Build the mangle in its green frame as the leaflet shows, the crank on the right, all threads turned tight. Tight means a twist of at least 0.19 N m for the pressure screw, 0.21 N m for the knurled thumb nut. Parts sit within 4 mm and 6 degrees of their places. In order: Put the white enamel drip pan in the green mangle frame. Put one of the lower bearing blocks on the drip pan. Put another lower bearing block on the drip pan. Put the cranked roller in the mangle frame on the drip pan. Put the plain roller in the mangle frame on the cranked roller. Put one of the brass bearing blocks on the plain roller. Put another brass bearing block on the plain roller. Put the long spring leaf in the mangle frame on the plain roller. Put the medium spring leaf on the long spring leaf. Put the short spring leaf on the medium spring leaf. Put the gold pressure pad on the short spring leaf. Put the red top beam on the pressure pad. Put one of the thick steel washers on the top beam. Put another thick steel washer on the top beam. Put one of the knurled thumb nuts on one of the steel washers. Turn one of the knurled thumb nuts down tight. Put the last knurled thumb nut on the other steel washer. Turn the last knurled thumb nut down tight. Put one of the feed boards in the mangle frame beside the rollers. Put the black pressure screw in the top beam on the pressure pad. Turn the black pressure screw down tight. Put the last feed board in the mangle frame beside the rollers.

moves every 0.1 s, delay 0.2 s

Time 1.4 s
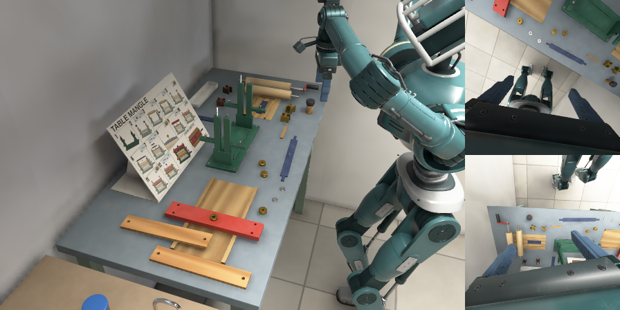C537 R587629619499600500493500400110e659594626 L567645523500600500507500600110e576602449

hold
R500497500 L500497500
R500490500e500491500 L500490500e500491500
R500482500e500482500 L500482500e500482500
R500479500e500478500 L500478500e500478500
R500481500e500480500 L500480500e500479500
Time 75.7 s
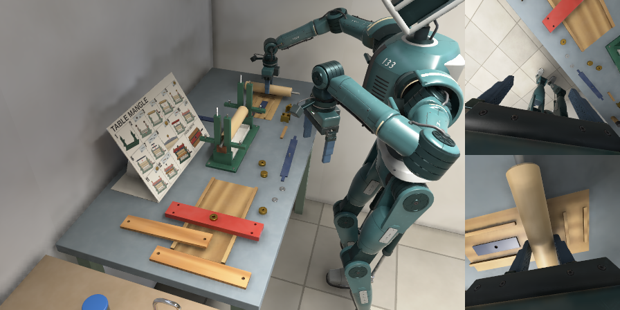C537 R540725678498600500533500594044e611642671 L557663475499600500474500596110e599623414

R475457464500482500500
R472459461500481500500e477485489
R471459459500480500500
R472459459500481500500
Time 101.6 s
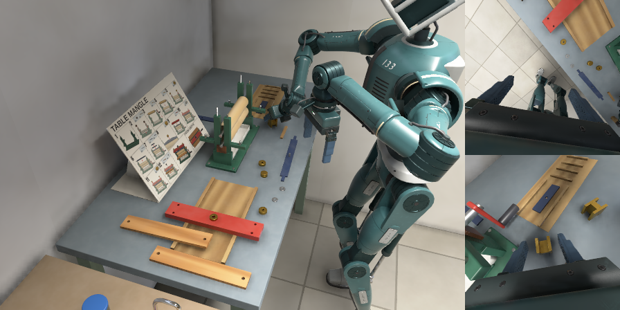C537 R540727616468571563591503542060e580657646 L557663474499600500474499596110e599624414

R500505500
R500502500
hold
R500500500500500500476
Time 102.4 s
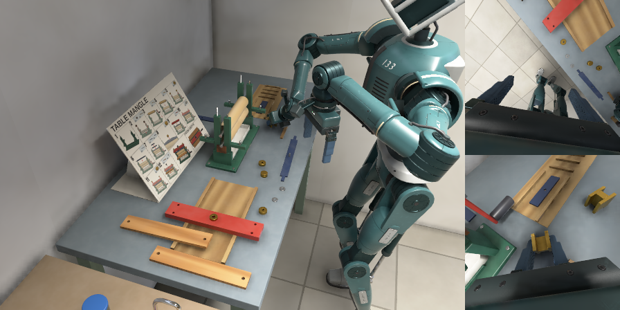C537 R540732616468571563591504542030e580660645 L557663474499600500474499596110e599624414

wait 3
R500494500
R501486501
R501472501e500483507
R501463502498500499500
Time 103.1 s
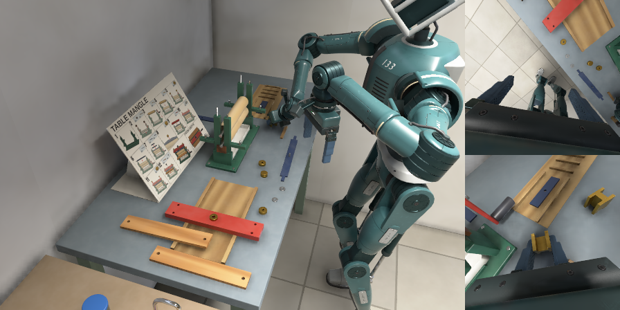C537 R540730616468571563591504542030e580660645 L557663474499600500474499596110e599624414

R503474503489500494500
R505492504479500489500
R507503504474500487500
R507506504472500487500
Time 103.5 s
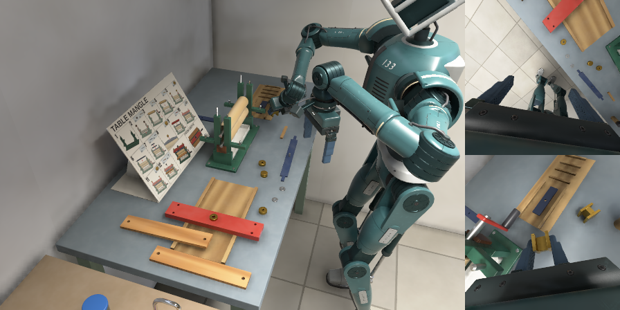C537 R542719617472579554591503542030e583652651 L557663474499600500474499596110e599623414

R507507504472500487500
R508506504472499487500
R508505505472499487500
R508504505472500487500
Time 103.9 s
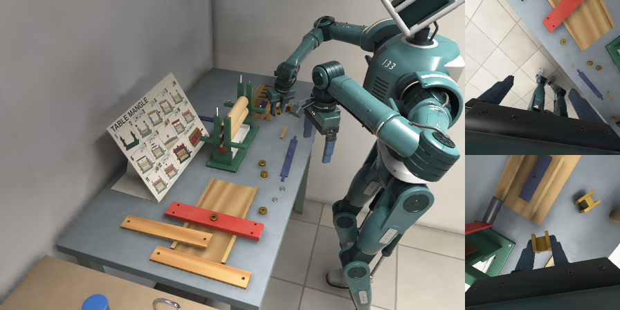C537 R545722618490598516591502541030e597649663 L557663474499600500474499596110e599623414

R508504505473500487500
R508503505472500487500
R508501504472500487500
R507501504473499487500
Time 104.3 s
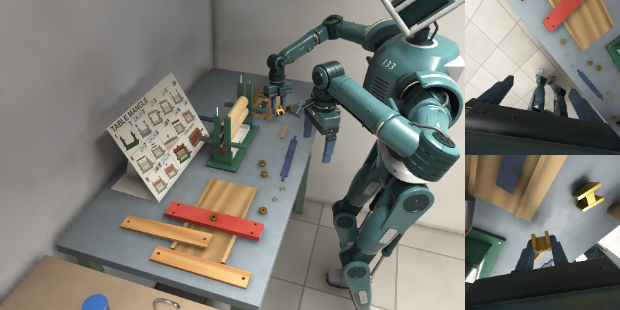C537 R548724621509596475591502541030e606649668 L557663474499600500474499596110e599623414

R506503503475499489500
R505507503478500490500
R504514502487500494500
R502518501
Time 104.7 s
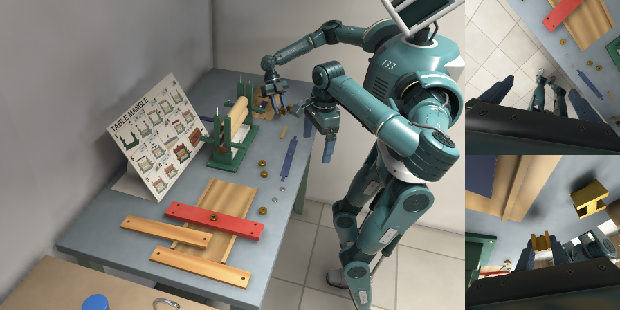C537 R551725623525577441591502541030e606654667 L557663474499600500474499596110e599623414

R501515500
R500510500
R500506500
R500503501
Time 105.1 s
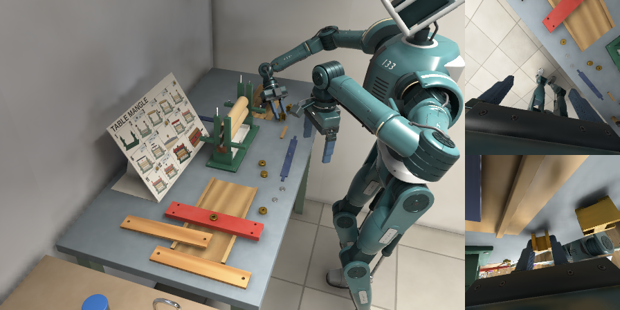C537 R551732623528571436591502542030e604659665 L557663474499600500474499596110e599623414

hold
R500502501
hold
hold
R500500500
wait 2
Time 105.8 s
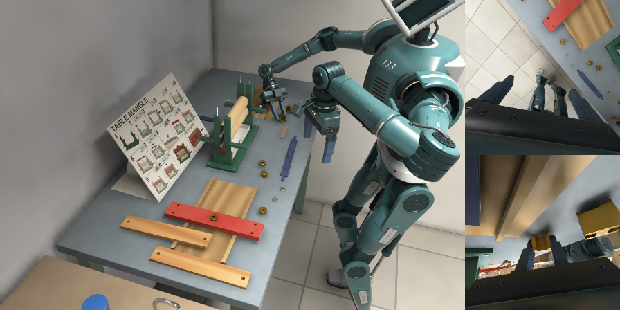C537 R551733623528571436591502542030e603660664 L557663474499600500474499596110e599623414

hold
R500500500500500500514
hold
hold
hold
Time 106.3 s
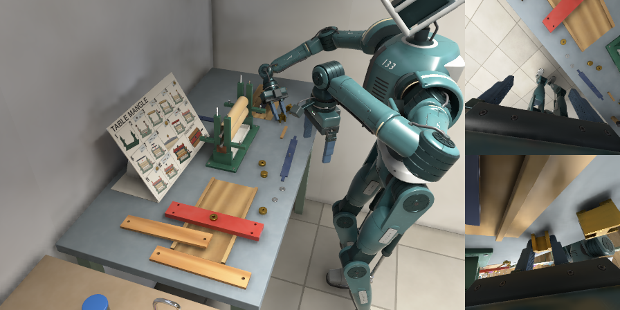C537 R551733623528571436591502542035e603660664 L557663474499600500474499596110e599623414

R499498502
R498494505
R497487507501500500516
R497477508503500501500
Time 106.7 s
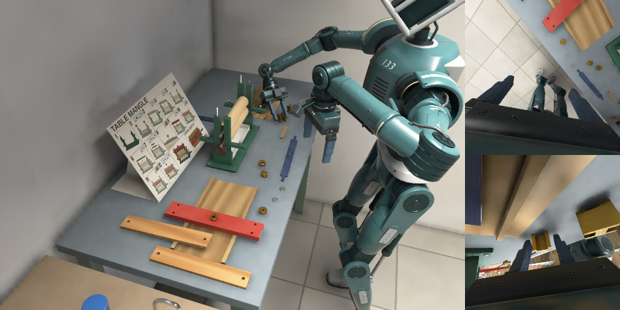C537 R551732624528571436591502542044e603660664 L557663474499600500474499596110e599623414

R498474506509500504500
R499483501519500509500
R501493497527500512500
R502497496529500514500
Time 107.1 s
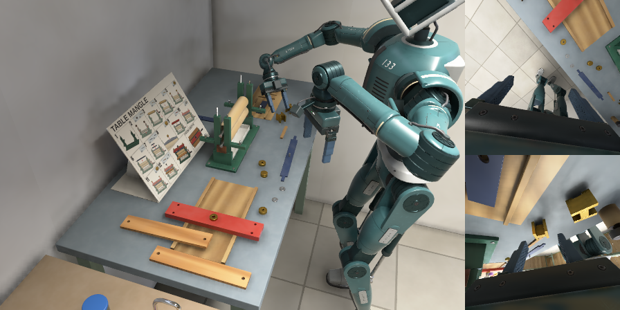C537 R550723627524579444591502542060e606655667 L557663474499600500474500596110e599623414

R502496495529500514500
R503495495530500514500
R502494496530500514500
R501494496530499514500
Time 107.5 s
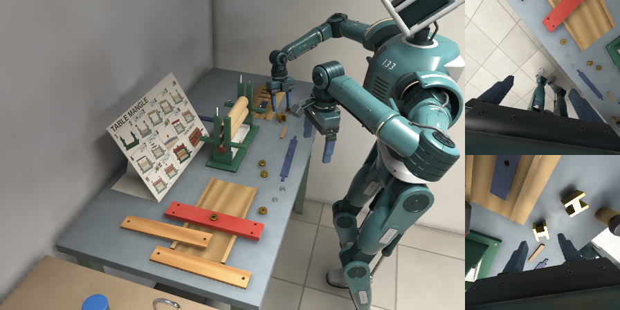C537 R551721625506598483591502542060e611648670 L557663474499600500474500596110e599623414

R500495496528500514500
R500501497525500512500
R501508498519500509500e477507487
R500514499510500505500e486508491
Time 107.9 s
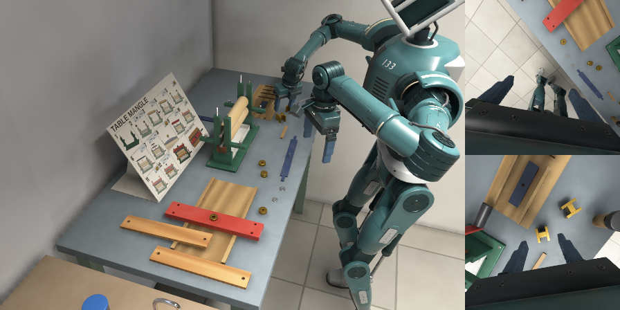C537 R552719623485596525591503542060e605648668 L557663474499600500474500596110e599623414

R500514500e495506496
R500509500
hold
hold
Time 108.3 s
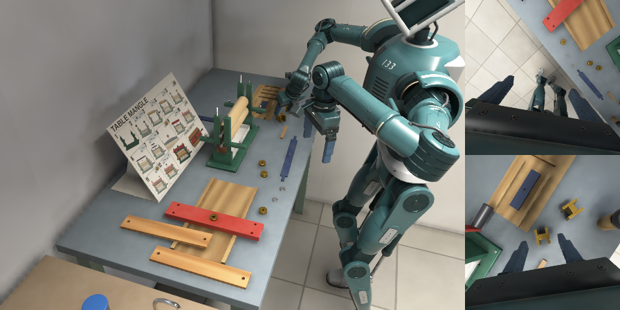C537 R552724622480590538590503543060e599651664 L557663474499600500474499596110e599623414

hold
hold
R500509500500500500482
R500517500
R500516500500499501500
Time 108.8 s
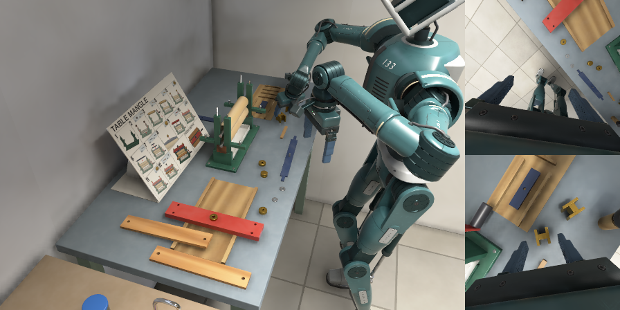C537 R552725622480590537590503543060e599652664 L557663474499600500474499596110e599623414

R500510500
R500505499
hold
hold
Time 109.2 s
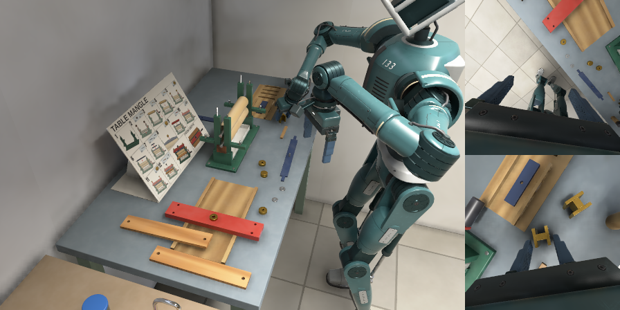C537 R552731622479590537590503543042e598654663 L557663474499600500474499596110e599623414

R500500500500500500476
hold
hold
hold
